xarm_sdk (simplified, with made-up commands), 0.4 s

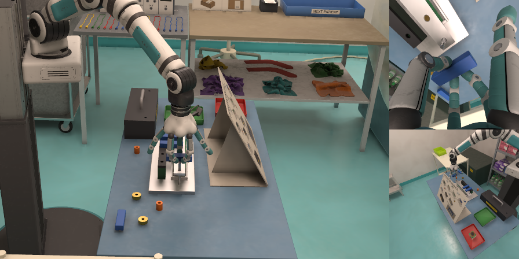R 459 -539 961, 1 -1 -100, -16 -99 0, 23, tips 0 -20 147, 95 -31 143, 12 16 147, -11 16 146, -92 -30 144. Base. Camera 204 -1991 1802, 18 87 -45, 98 -18 4
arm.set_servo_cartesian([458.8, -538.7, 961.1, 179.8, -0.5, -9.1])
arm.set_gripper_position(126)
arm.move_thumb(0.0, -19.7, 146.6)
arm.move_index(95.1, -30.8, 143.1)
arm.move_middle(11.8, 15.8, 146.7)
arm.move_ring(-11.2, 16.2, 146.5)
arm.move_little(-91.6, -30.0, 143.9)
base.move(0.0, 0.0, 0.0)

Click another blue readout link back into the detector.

arm.set_servo_cartesian([457.0, -444.5, 974.8, 180.1, -0.2, -9.1])
arm.set_gripper_position(47)
arm.move_thumb(0.0, -12.4, 142.8)
arm.move_index(100.2, -32.7, 139.6)
arm.move_middle(9.2, 9.3, 143.7)
arm.move_ring(-9.3, 11.4, 144.4)
arm.move_little(-89.5, -29.0, 145.4)
